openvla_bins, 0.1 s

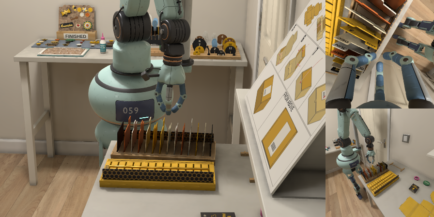R 20 1 1692, -6 94 33, 10 -33 94, 19, tips 0 -18 147, 15 8 146, -15 9 146. Base. Camera 689, 1 -94 -33

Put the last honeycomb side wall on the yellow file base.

128 134 129 128 128 128 34 128 128 128 128 128 128 128 128 128 128 128 128
